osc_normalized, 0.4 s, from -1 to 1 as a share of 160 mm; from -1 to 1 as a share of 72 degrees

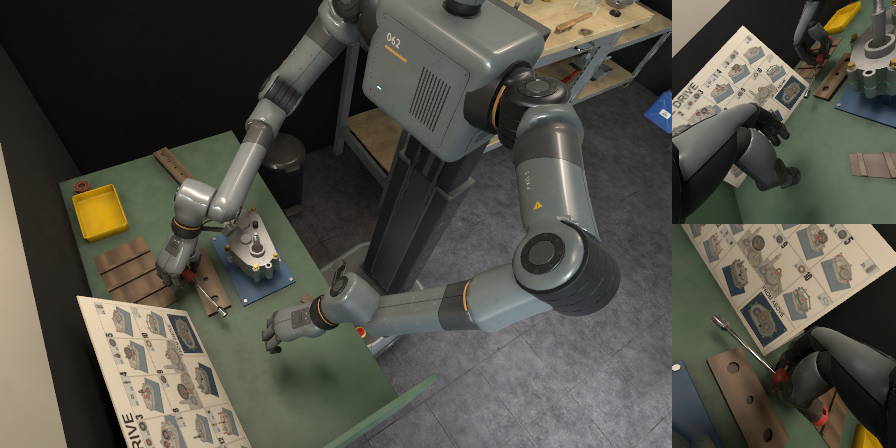R 621 -126 905, -8 -6 -100, 95 31 -9, 18, tips 17 29 123, 25 64 125, 6 63 125, -14 62 121. L 515 153 955, 0 0 -100, -87 50 0, 46, tips 17 -16 124, 26 -78 124, 6 -78 124, -15 -78 121. Base. Camera 698 393 1807, -42 -39 -82, -77 62 10

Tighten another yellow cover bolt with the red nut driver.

[-0.050, 0.038, 0.232, -0.067, -0.125, 0.114, 0.92, 0.000, -0.007, 0.006, 0.000, 0.006, 0.000, 0.000, 0.006, -0.004, 0.000, 0.000, 0.000, 0.000, 0.000, 0.000, 0.000, 0.000, 0.000, 0.04, 0.000, 0.000, 0.000, 0.000, 0.000, 0.000, 0.000, 0.000, 0.000, 0.000, 0.000, 0.000, 0.000, 0.000, 0.000]
